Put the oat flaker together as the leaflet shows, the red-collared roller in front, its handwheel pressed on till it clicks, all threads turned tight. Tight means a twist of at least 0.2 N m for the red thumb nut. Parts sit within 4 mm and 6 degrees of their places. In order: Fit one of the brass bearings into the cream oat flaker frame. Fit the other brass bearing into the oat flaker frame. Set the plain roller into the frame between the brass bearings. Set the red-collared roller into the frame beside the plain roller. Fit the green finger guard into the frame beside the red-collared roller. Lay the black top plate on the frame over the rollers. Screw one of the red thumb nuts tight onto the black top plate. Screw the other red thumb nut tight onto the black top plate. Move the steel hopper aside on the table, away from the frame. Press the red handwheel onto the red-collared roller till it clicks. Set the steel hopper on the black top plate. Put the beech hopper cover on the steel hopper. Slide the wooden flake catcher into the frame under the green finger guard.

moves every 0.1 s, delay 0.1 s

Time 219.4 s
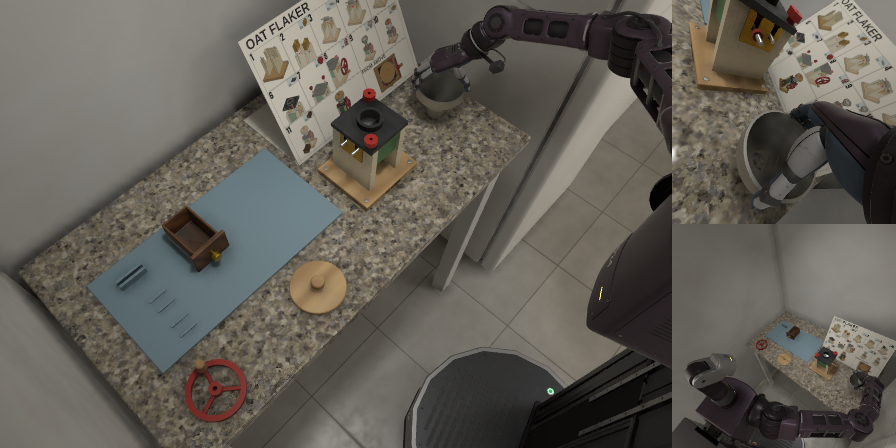C561 R560727462501600500400501509081t513480598i518596599m503596601r489595600l476590585e629659420

R500470498
R500481498
R500492499t497522506r501493502
R500497499
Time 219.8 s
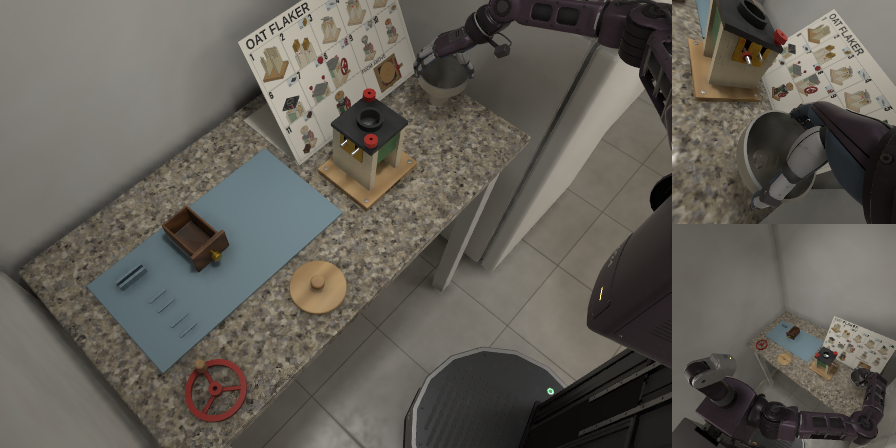C561 R560717462500600500400500509081t513480599i518596599m503597601r489595600l476590585e631656420

hold
hold
R508502491500493500500
R516505485499485500500
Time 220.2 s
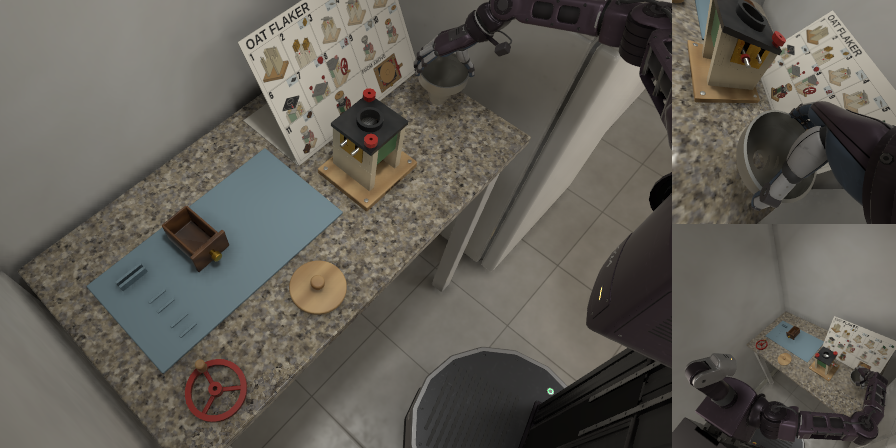C561 R560717462500600500400500508081t513480598i518596599m503597601r490595600l476590585e632656420

R521507482499481500500
R521507482499481501500
R520507481499481500500
R520507482499481500500
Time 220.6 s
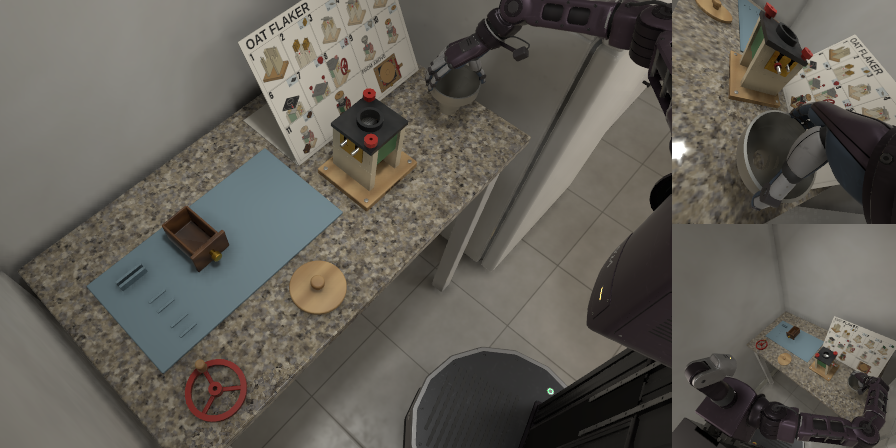C561 R568720455500600499402500482081t513480598i518596599m503597601r490595600l476590585e637656419

R519507482499481500500t497521506i498487504m502490502r501492503
R520507482499482500500
R520507482499482500500
R519507483499482500500
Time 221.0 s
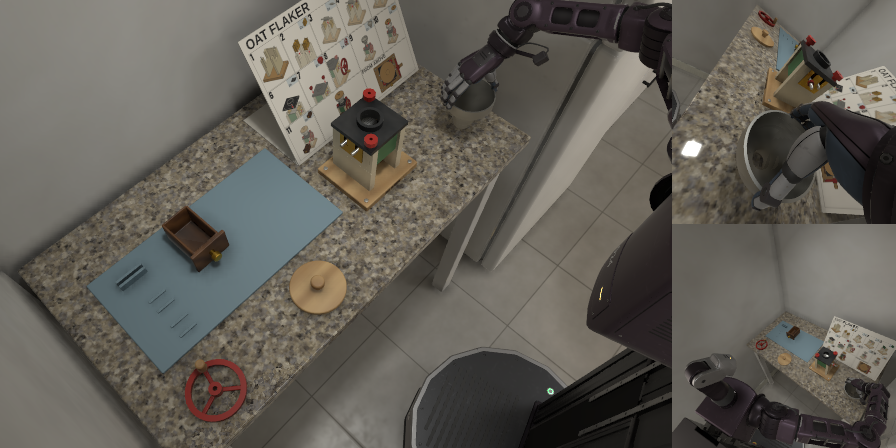C561 R577724448500600497410499456081t513480598i518596599m504596601r490595600l476590585e640656418

R514505487499487499500t497521506r501491503
R507502492500493499500
hold
hold
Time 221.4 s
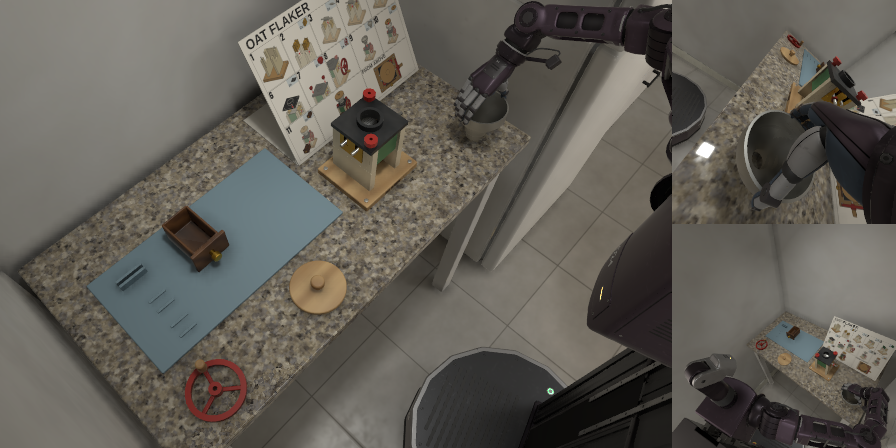C561 R581726443501600497418499442081t513480598i518596600m504596601r490594600l476590585e641656418

R500499499t497520506r501490503
hold
R500500499
R500503500501500501500
R500507500502500501500
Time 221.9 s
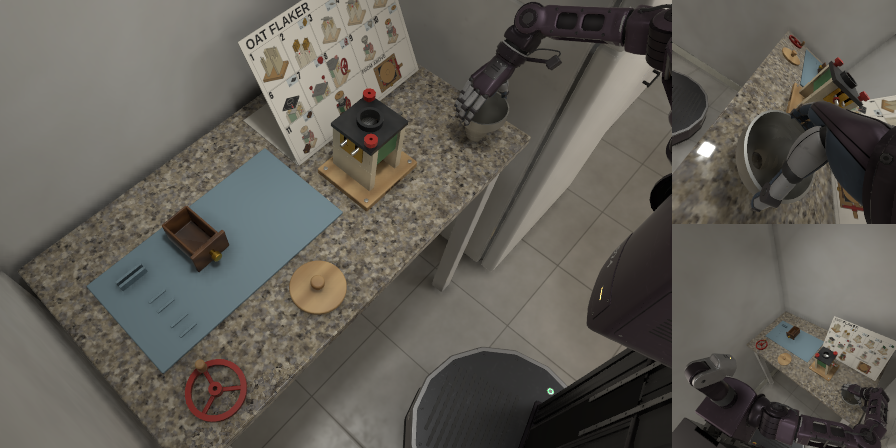C561 R581726444501600497418499442081t513479598i518596600m504596601r490594600l476590585e641657418

R500507499502500501500
R501505499
R500502499
hold
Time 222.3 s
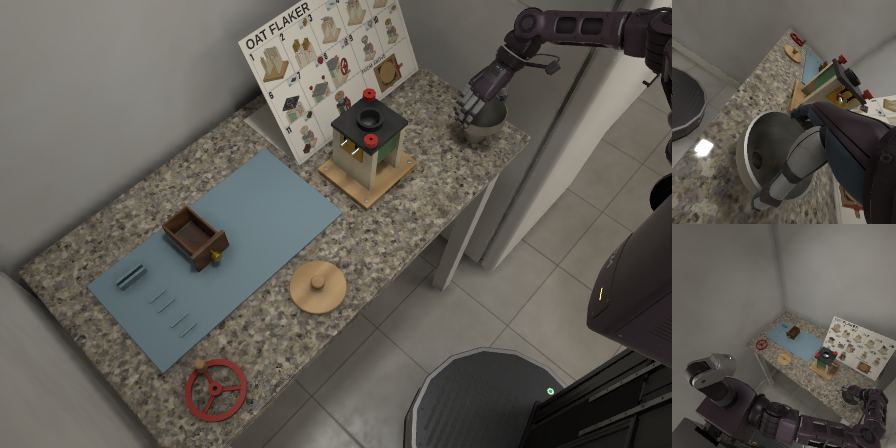C561 R582729444500600499418499442081t513479598i518596600m504596601r490594600l476590585e641657418

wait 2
R500500499t498511504i499494502m500495501r500495502
Rt500501500i500500501m500500501r500500501
Rt499498499i500502499m500502499r500502499l500502498
Rt503495497i500503497m500504497r500503497l500504497
Rt499492493i500509492m500510491r500516487l499514487
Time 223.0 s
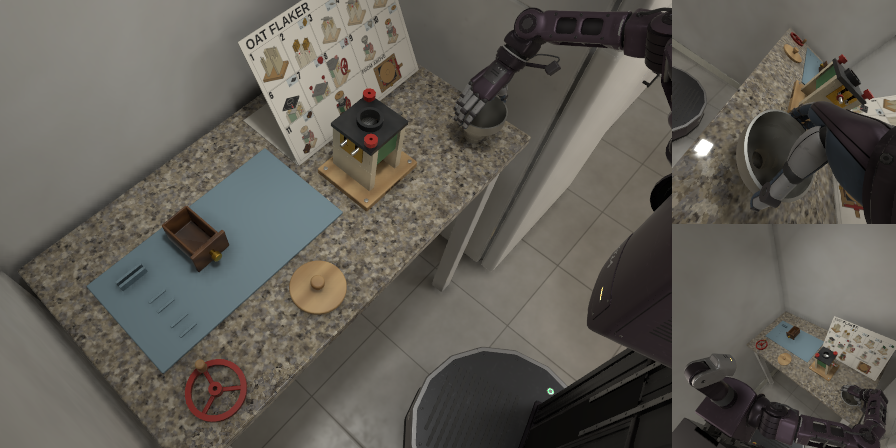C561 R582729444500600499418499442081t514478598i518599598m503599601r489597600l476590584e641657418

Rt497490489i500512490m500513489r500514488
Rt498494493i500509494m500509493r500509493
Rr500503497l499504496
Rl499503496
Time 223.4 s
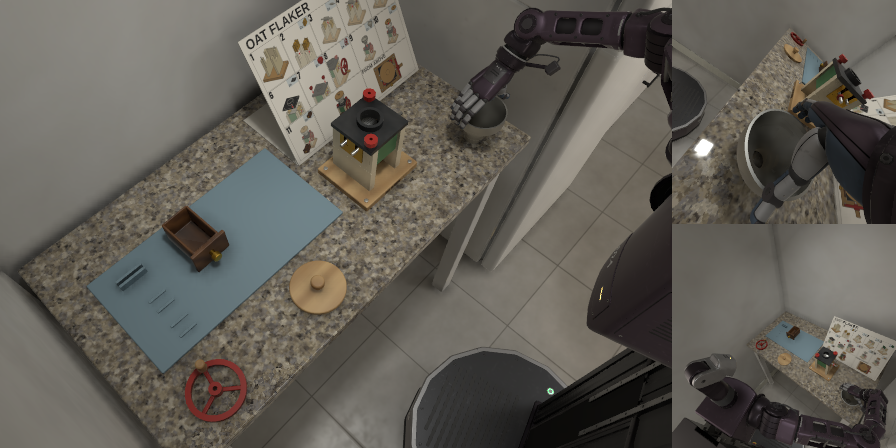C561 R582729444500600499418500442081t512469589i518610589m503611591r489610588l475602573e641657418

Rl499503496
Rt500501500
Rt500501500
hold
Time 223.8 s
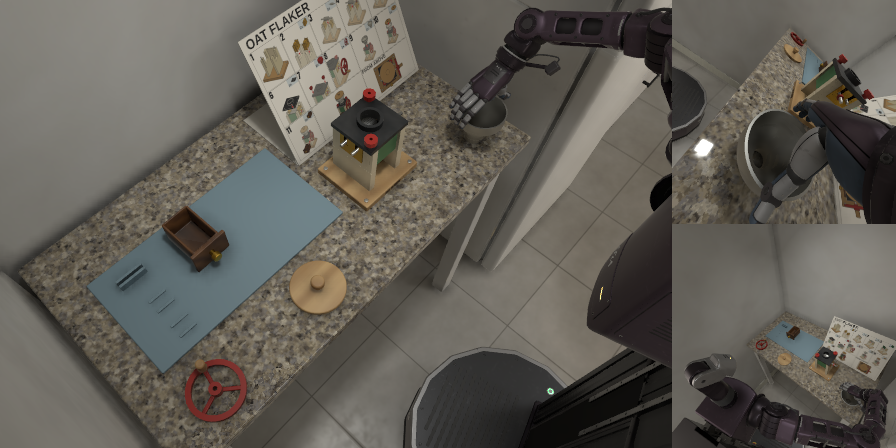C561 R582729444500600499418500442081t513469589i518611590m503611591r489611587l474605569e641657418

R500490499
R500474499t500499500
R500470499
R500483498
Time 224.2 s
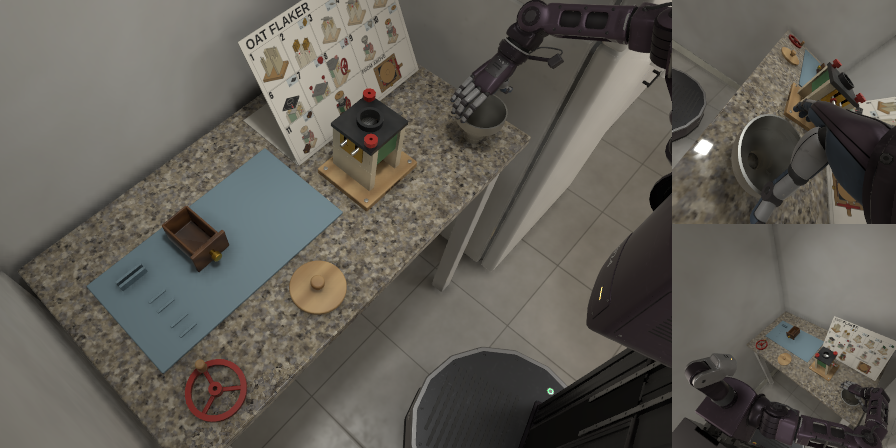C561 R582721444500600499418500442081t513469589i518611590m503611591r489611587l474606569e644654418

hold
hold
hold
hold
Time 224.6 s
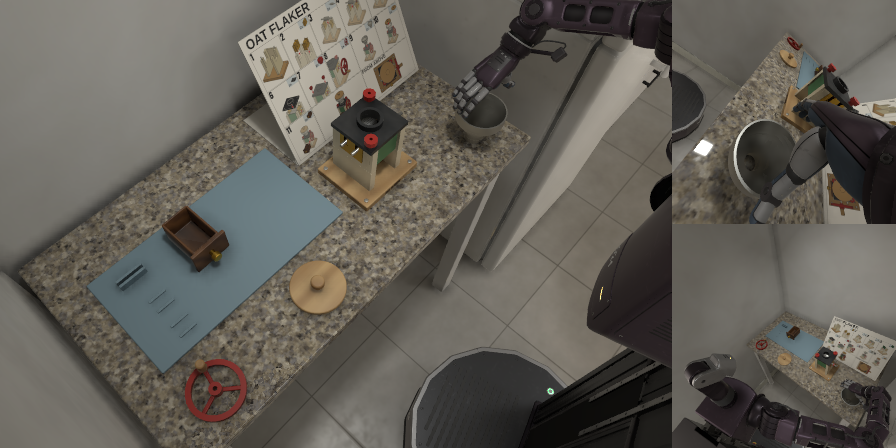C561 R582720444500600499418500442081t513469589i518611590m503611591r489611587l474606569e644653418

Rt500501500i500499501
Rt500504504i500494505m501497503r500492504l500499502
Rt501511509i501487510m501490508r500461510l501483515
Rt500516512i502484512m502483512r501431491l505448516
Rt502516510i501484510m501483511r502436470l508432491
Ri501490505m501488507r503464463l506449466
